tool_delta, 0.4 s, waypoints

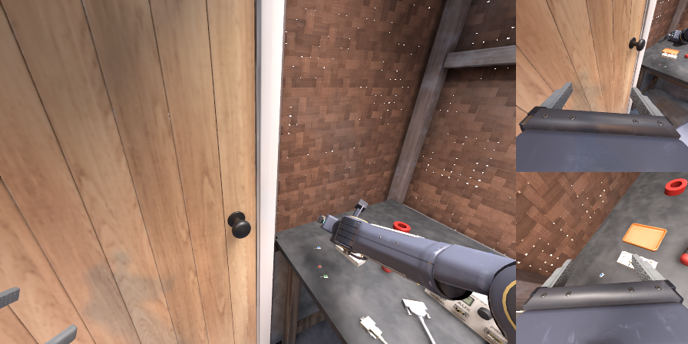R 271 450 548, 20 58 79, 86 29 -43, 110. L -316 298 173, 25 33 91, 93 20 -32, 110. Base. Camera 1379, 0 40 92, 100 0 0

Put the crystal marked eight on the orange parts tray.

R440571522456480495500 L500500500 B500500500
